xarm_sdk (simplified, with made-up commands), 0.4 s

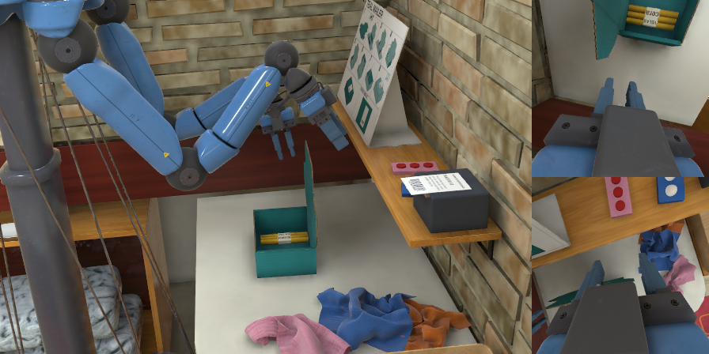R 624 -125 379, 55 -5 -84, -9 -100 0, 60. L 516 231 202, 20 -17 -96, -98 0 -21, 24. Base. Camera 445 -1567 946, 0 91 -41, 100 -3 -6
right.set_servo_cartesian([624.2, -125.2, 379.4, 179.9, -33.3, -5.2])
right.set_gripper_position(540)
left.set_servo_cartesian([515.8, 230.7, 202.1, -167.9, -9.7, -91.9])
left.set_gripper_position(219)
base.move(0.0, 0.0, 0.0)

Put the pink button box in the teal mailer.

right.set_servo_cartesian([722.0, -153.8, 392.8, 179.9, -27.0, -6.3])
left.set_servo_cartesian([516.1, 230.9, 202.1, -167.9, -9.7, -91.9])
base.move(0.0, -0.2, 0.0)
